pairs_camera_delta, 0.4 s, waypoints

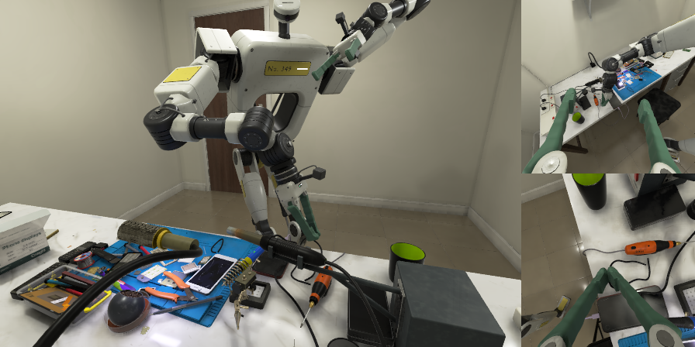R 140 165 696, 41 91 7, -46 28 -84, 0. L 226 -344 824, -55 69 -47, -54 13 83, 124. Camera 441, -3 -95 -30

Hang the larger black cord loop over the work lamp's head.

R: position x=+0 y=-19 z=-3 rotation rx=+0.1 ry=+2.4 rz=+0.7 grip=+1 | L: position x=+0 y=+0 z=+0
